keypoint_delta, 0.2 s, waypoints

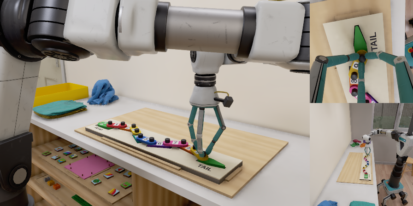R 137 354 736, 0 100 0, -99 0 -14, 14, tips 0 -12 200, 13 8 200, -11 6 200. Base. Camera 409, -1 26 96, 100 2 0

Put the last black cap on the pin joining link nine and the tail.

R499501500496501500505501501t500499500i501500500m499500500 B500500500
